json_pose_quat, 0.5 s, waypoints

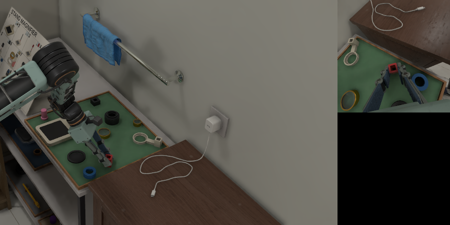R 549 -23 780, 35 -44 -83, -78 -63 1, 24. Base. Camera -187 -983 1933, 58 54 -61, 73 -68 9
{"arm": {"position": [0.549, -0.023, 0.780], "rotation": [0.128, 0.864, -0.410, 0.262], "gripper": 0.024}, "base": [0.000, 0.000, 0.000]}

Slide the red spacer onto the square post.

{"arm": {"position": [0.555, 0.020, 0.833], "rotation": [0.107, 0.893, -0.342, 0.272], "gripper": 0.016}}
